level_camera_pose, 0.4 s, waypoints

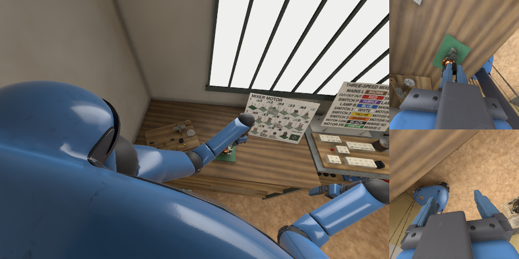R 592 720 76, 0 100 0, 87 0 -50, 94. L 236 754 379, 0 100 0, 23 0 -97, 13. Base. Head 30 58. Camera 921, 0 85 53, 100 0 0
R648680269500600500587500450094 L559688345500600500523500403013 B500500500 E500500

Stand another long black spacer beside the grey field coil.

L559689345500600500523500403000
